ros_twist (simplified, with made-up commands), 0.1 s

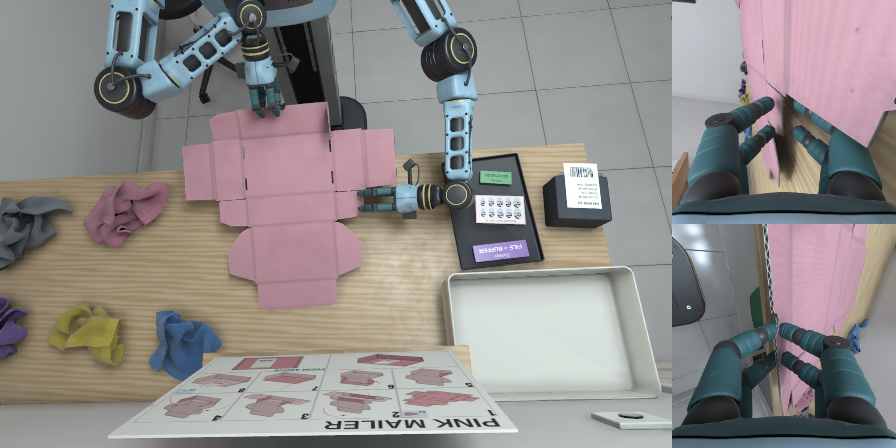R 305 -31 969, 54 0 -84, 84 0 54, 0, tips 19 -10 129, 19 1 126, -19 3 126, -19 -9 130. L 511 192 872, -11 -93 -34, -28 36 -89, 19, tips 19 17 131, 19 -18 131, -19 -18 131, -19 18 131. Base. Camera 830 186 1793, -27 -7 -96, 3 100 -9

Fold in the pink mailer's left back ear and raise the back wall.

right_twist: {linear: {x: 0.000, y: 0.000, z: 0.000}, angular: {x: 0.00, y: 0.00, z: 0.00}}
right_gripper: {position: 0.000}
right_thumb: {thumb_x: 0.000, thumb_y: 0.000, thumb_z: 0.000}
right_index: {index_x: 0.000, index_y: 0.000, index_z: 0.000}
right_middle: {middle_x: 0.000, middle_y: 0.000, middle_z: 0.000}
right_ring: {ring_x: 0.000, ring_y: 0.000, ring_z: 0.000}
left_twist: {linear: {x: 0.003, y: -0.035, z: 0.001}, angular: {x: 0.00, y: 0.00, z: 0.00}}
left_gripper: {position: 0.009}
left_thumb: {thumb_x: 0.000, thumb_y: -0.017, thumb_z: 0.000}
left_index: {index_x: 0.000, index_y: 0.015, index_z: 0.000}
left_middle: {middle_x: 0.000, middle_y: 0.015, middle_z: 0.000}
left_ring: {ring_x: 0.000, ring_y: -0.015, ring_z: 0.000}
cmd_vel: {linear: {x: 0.000, y: 0.000}, angular: {z: 0.00}}
